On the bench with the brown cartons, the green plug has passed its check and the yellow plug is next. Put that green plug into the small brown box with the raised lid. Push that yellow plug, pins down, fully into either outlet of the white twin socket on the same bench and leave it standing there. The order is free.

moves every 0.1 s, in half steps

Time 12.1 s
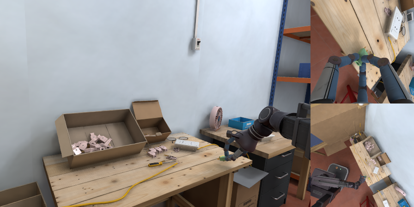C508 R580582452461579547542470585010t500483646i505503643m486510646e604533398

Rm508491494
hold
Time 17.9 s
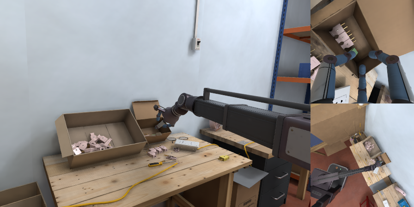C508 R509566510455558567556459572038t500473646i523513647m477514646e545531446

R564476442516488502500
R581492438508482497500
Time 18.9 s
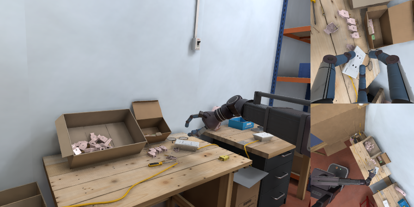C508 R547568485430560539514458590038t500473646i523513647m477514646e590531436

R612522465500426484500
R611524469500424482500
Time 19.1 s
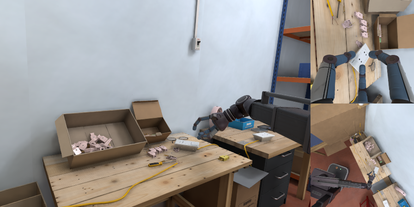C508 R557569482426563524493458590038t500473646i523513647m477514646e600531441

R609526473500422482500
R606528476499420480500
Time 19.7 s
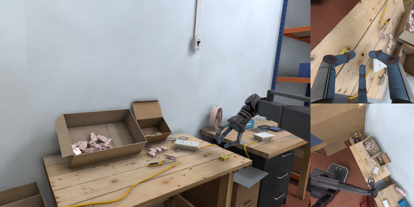C508 R581576475437574477434464566038t500473646i523513647m477514646e618531462

R543514494498466488500
R525508497499480492500
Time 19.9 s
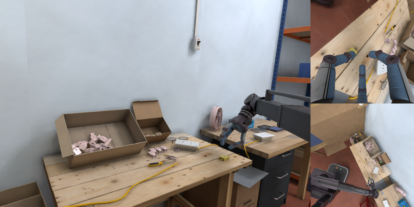C508 R585577474442576471427467560038t500473646i523513647m477514646e619531467

hold
R506502501
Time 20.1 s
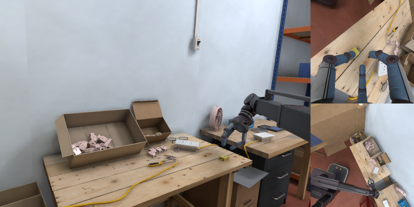C508 R586578474443576470425468558038t500473646i523513647m477514646e619531468

hold
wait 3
R498510500e498510502
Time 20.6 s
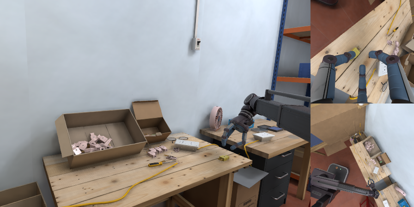C508 R586578474443577469425468558038t500473646i523513647m477514646e619531468

R498526500e498528502
R500546500e496544499
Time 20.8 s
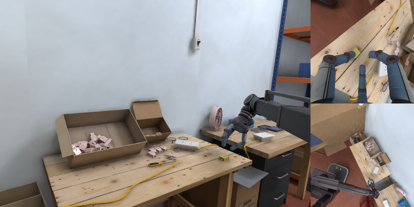C508 R586579474443577469425468558038t500473646i523513647m477514646e619532468

R500560500e498554500
R500562500e498558500
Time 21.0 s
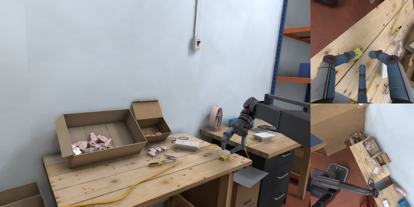C508 R586584474444577470425468558038t500473646i523513647m477514646e619536468

R500554500e500554502
R500536500e502538502
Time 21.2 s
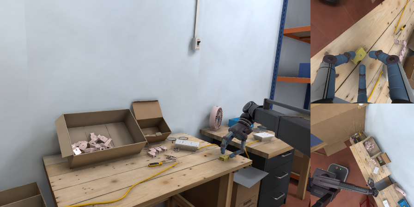C508 R586589474444577470425468558038t500473646i523513647m477514646e618541468

hold
hold
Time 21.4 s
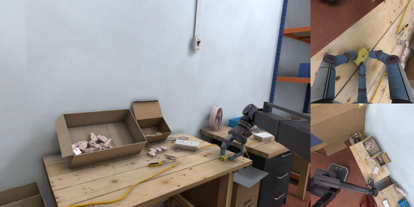C508 R586591474443577470425468558038t500473646i523513647m477514646e619544468

hold
Rt500502501i497498500m502498501
R500502500500500498500t500504500i496498500m503498500
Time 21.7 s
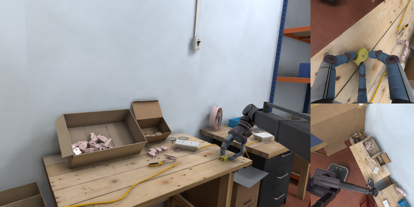C508 R586591474443577469425468558037t500473646i523513647m477514646e619544468

Rt500504500i496498500m504497500
R500504500t500505500i495498500m505497500
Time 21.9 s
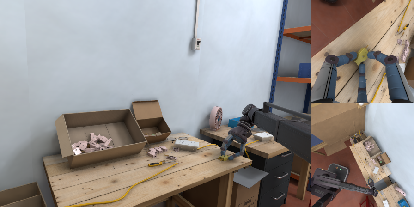C508 R586591474444577469425468558030t500477646i520511647m480512647e618544468

R500502500500500498500t500504500i496497500
R500502500t500504500i496497500m504497500
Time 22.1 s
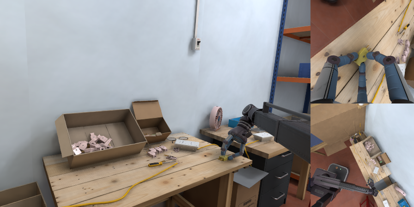C508 R586591474444577469425469558024t500480646i517510647m482510647e618544468

R498502500502500498500t500504500i495497500m505497500
Rt500504500i495498500m505497500
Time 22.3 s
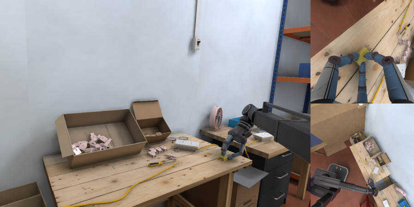C508 R586591474445578470425469558020t500482647i515508647m484510647e618544468

Rt500499500i495498500m500500499
R500502500i495497500m499500499
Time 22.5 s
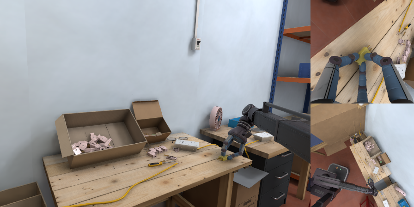C508 R586591474445578470425469558018t500482646i512507647m484510647e618544467

Ri495497500
Rt500501500i499499499m502498499
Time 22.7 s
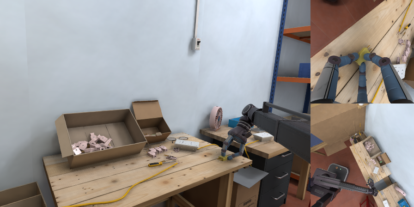C508 R586591474445578470425469558018t500481646i511506647m483510647e618544467

Rt500505498i493496495m509494496
hold
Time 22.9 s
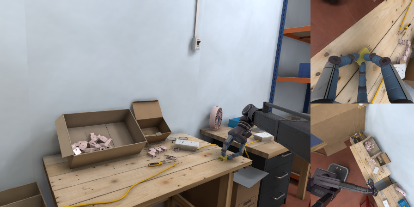C508 R586592474445578470425469558016t500482646i510506646m485509646e618544467

Rt500506498i492496496
Rt500507498i492495496m508495496
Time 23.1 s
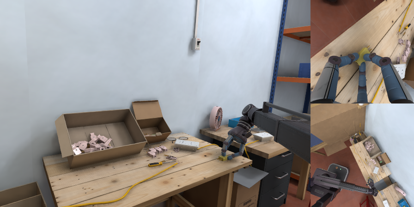C508 R586591474445578470425469558015t500482646i510506646m485509646e618544467

Rt500508497i491495495m509494495
Rt500508496i490494494m511493494
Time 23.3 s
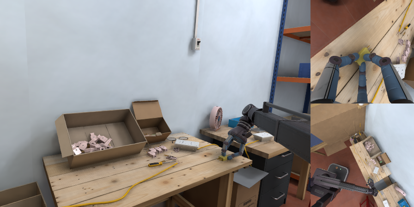C508 R586591474445578470425469558015t500483646i510506646m485509646e618544467

R500498500t500509496i489493494m512493494
R500488500t500510495i489493494m513492493e498486502
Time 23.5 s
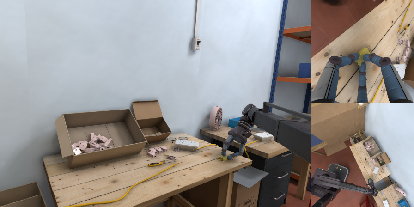C508 R586591474445578470425468558013t500483646i509505645m486509646e618544467

R500472500500500498500t500511495i489493494m514491492e498470502
R500454500e498454502
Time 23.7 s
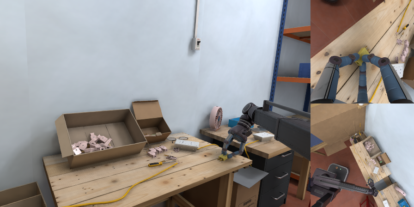C508 R586589474445578470425469558010t500484646i506503644m487510646e618542467

R500438500i493496497m512490493e501444504
R500428500t500508496i498500499m509490494e505442505
